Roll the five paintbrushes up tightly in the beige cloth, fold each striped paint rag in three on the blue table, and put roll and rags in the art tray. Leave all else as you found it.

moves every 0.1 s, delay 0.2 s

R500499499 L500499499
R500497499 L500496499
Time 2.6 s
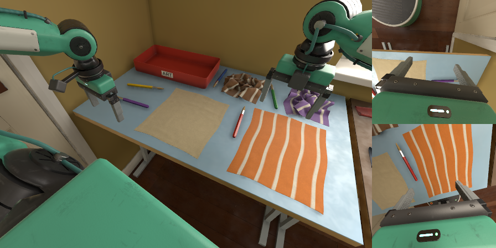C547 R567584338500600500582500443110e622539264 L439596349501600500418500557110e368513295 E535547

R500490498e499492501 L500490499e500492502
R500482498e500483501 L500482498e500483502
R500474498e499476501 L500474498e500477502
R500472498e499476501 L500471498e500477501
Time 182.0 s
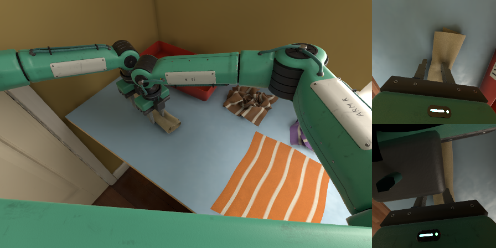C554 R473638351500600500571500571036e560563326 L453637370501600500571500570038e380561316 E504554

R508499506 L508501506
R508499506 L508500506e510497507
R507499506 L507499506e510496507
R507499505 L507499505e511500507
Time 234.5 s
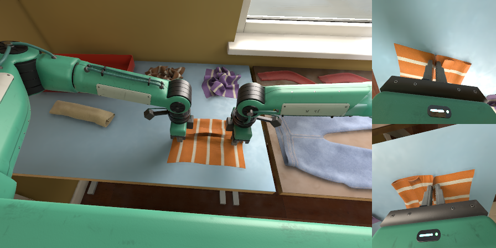C554 R544643329500600500493500400004e628563302 L494642333500600500507500600004e405564330 E504554

R500503503 L500502503
R500503503
hold
hold
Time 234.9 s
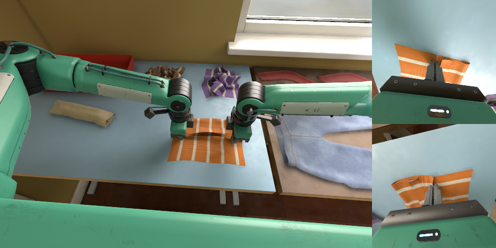C554 R544643330500600500493500400002e628563303 L495642334500600500507500600002e405564330 E504554

R500503500500500500504 L499502501500500500504
hold
hold
hold
hold
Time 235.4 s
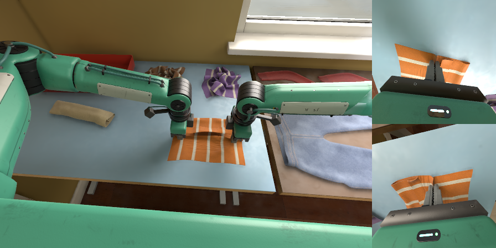C554 R544643330500600499493499400002e628563303 L494642334500600500507500600002e405564330 E504554

hold
R500495501 L500494500
R500487502 L499485501
R500478503501500500500 L499477502
R499474501 L499474501
R498471501 L498472500
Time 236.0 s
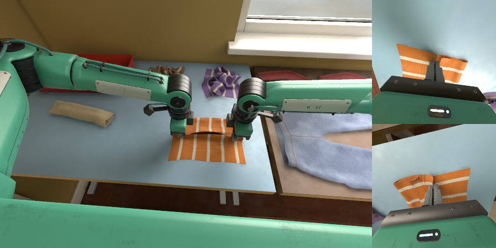C554 R544639330500600500493500400002e628560302 L494637334500600500507500600002e404561329 E504554

R497470502 L496470501e494481499
R494468502e496482504 L494468502e497488499
R491467501e496488504 L491467501e490482496
R487466500e491483507 L486467499e487480494
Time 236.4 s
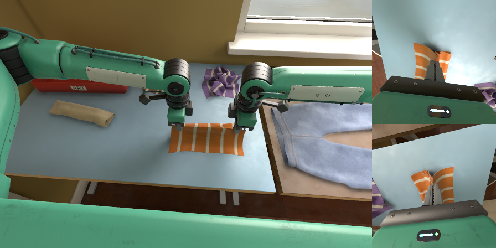C554 R543628331500600500493500400002e629556302 L493627335500600500507500600002e402556329 E504554

R484466499e488481509 L483465499e484479492
R480465498e484480511 L480466498e480483490
R477467497e482483512 L477467497
R474468496 L474468496
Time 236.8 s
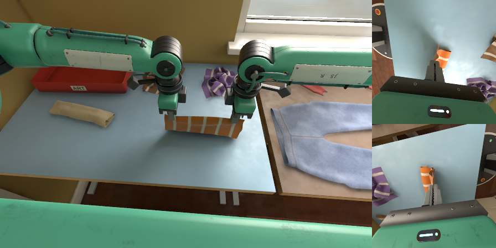C554 R537614332500600500493500400002e626549304 L488613335500600500507500600002e397548326 E504554

R472469495 L472469495
R470470494 L470471495
R468473493 L468473494
R467476492 L467475493
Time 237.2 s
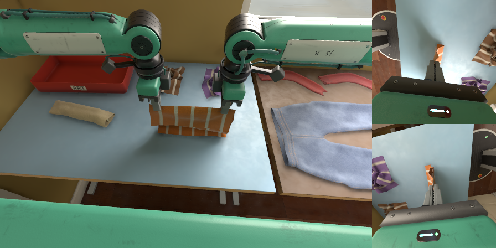C554 R527601331500600500493500400002e618541309 L477600334500600500507500600002e387542320 E504554

R467478491 L466478491
R467481490 L467481490e472494475
R467484489 L467484489
R468487488 L468486489
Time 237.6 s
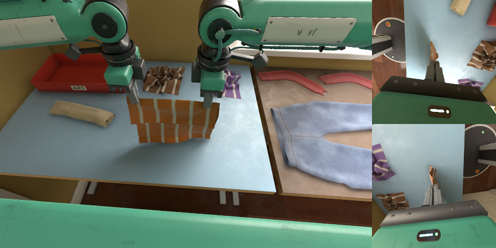C554 R513591328500600500493500400002e606535315 L463590331500600500507500600002e374539311 E504554

R469489488 L469489489
R471491488500500500500e471490507 L471491488
R473493487 L473493487
R475495487 L475495487
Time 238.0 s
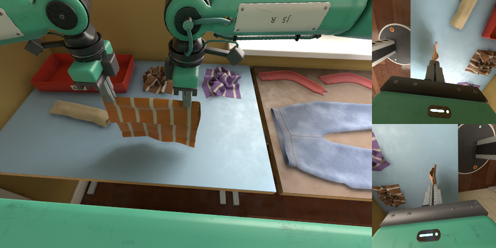C554 R498586323500600500493500400002e590530320 L448585326500600500507500600002e361539296 E504554

R477497488 L478497488
R480498490 L480497489
R484498491 L484497491
R491499494 L491498494
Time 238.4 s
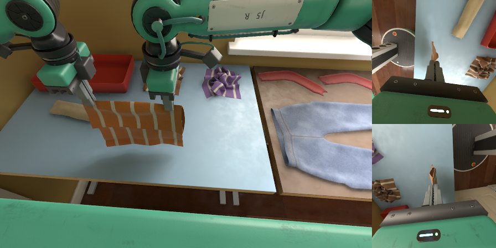C554 R489585319500600500493500400002e582528321 L439583322500600500507500600002e355541289 E504554

hold
hold
R501499499
hold
